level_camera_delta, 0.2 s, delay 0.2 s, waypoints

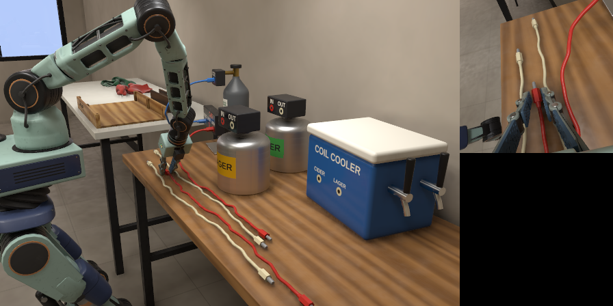R -232 518 1371, -30 79 54, 88 0 48, 24. Base. Camera 542, 0 32 95, 100 1 0

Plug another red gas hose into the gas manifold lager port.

R500500499499501499490 B500500500
